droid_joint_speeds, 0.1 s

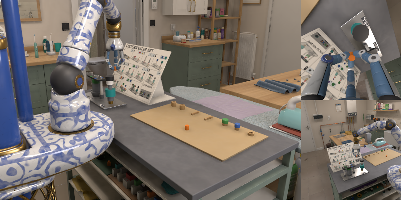R joints -31 32 19 81 -11 69 -66, 433 358 192, 0 0 -100, -45 89 0, 10, tips 0 -11 146, 13 7 146, -11 7 146. Torso joints 585. Base. Camera -250 -947 503, 54 78 -32, 82 -57 0

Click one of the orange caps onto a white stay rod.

[-0.49, 0.44, 0.14, -0.91, -0.21, 0.49, -0.08, 0.91, 0.000, 0.000, 0.000, 0.000, 0.000, 0.000, 0.000, 0.000, 0.000, 0.000, 0.000, 0.000, 0.00]
